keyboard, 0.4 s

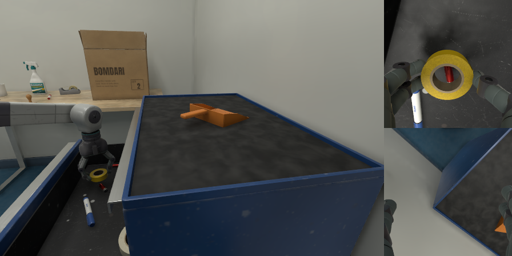R 189 -102 191, 0 100 0, -83 0 56, 126, tips 0 -75 146, 12 74 147, -12 74 147. L -358 442 629, 0 100 0, 83 0 55, 53, tips 0 36 145, 12 -34 147, -12 -35 146. Camera 1159, 0 37 93, 100 -1 0

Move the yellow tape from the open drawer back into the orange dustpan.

L> d4 r23 w2 x15
